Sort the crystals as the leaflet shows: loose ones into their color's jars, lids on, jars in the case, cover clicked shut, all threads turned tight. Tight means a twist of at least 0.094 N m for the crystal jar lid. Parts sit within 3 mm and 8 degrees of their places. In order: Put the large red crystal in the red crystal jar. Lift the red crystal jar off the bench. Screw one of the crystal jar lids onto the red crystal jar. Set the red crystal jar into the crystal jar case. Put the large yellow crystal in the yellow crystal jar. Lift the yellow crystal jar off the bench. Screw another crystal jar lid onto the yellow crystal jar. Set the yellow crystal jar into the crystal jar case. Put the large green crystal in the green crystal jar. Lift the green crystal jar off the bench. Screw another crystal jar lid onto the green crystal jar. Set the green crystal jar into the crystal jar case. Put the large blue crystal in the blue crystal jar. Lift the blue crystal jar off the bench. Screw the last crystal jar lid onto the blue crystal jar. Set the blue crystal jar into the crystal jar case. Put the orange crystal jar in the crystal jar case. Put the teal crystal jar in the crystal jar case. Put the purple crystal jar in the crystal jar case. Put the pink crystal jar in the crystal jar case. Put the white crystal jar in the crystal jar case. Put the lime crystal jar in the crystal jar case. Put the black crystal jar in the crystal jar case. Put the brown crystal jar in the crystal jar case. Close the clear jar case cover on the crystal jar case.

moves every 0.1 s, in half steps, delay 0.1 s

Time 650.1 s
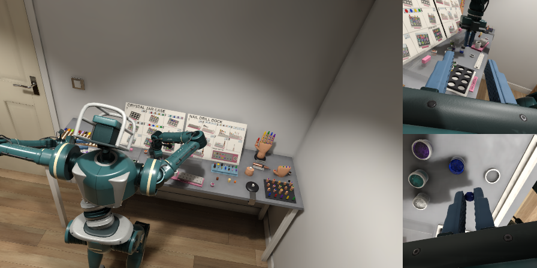C539 R479824569499600499548500412013e536736534 L379791555598500518518500402043e297750489

R523506524500476500500
R510506511
hold
hold
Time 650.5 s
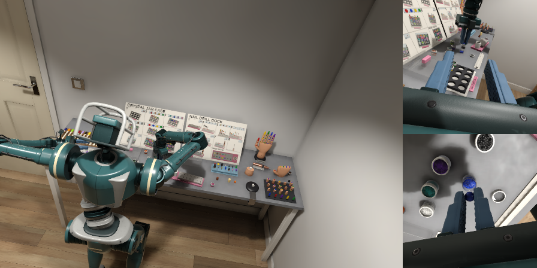C539 R483825573499600499559500419013e537737533 L379791555598500518518500402043e297750489

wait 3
R498500499
R497500501500498500500
hold
R500500500
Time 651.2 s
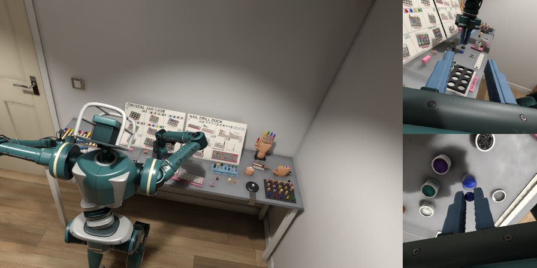C539 R483825573499600499560500420013e537737533 L379791555598500518518500402043e297750489

hold
hold
R503508499
R504518500
R504528500e502522504
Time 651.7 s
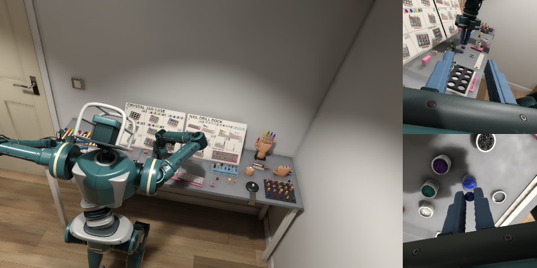C539 R483826573499600499560500420013e537737533 L379791555598500518518500402043e297750489

R502530501e508534502
R500526500
R499518502
hold
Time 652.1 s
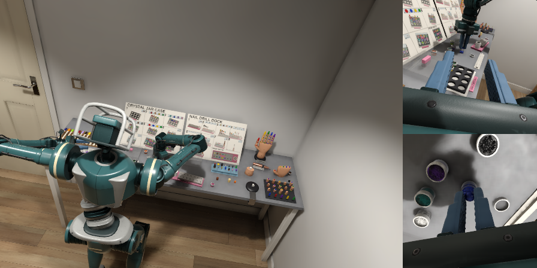C539 R483832573499600499560500420013e538743534 L379791555598500518518500402043e297750489

R500502500
hold
hold
R500500500500500500520
hold
